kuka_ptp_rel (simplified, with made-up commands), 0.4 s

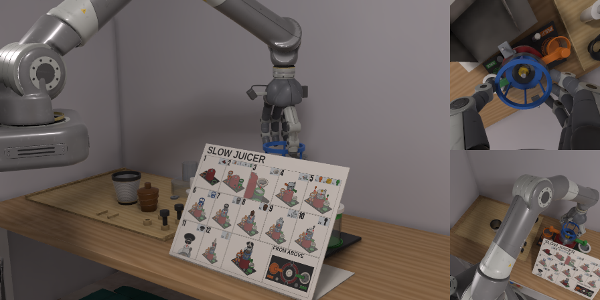R joints -28 47 -27 82 6 66 -108, 688 120 256, 0 0 -100, 7 100 0, 108, tips 0 -70 176, 30 54 178, 0 62 178, -30 54 178. Torso joints 978. Base. Camera 63 -1300 595, 30 93 -22, 95 -31 -2

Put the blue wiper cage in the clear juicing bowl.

PTP_REL {A1 -0.10, A2 0.36, A3 0.31, A4 0.84, A5 0.86, A6 -2.01, A7 0.57}
GRIP(93.2)
